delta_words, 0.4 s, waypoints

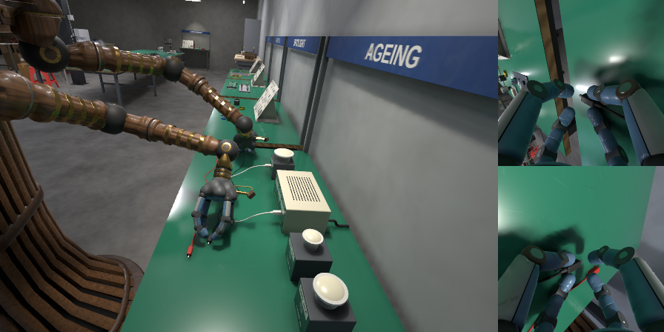R -78 557 558, -11 71 -70, -77 -50 -39, 35, tips 0 -27 178, 28 0 179, 0 28 178, -28 0 178. L 32 557 1251, 9 70 70, 64 50 -58, 36, tips 0 27 178, 29 0 179, 0 -28 179, -28 0 178. Camera 586, 4 48 88, 100 -8 0

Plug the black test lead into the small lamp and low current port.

R down 4 tipaway 0 close 24t500513496i480500492m500481493r518500492 L left 1 down 4 away 1 tipaway 0 close 24t500487496i479500492m500519492r518500493
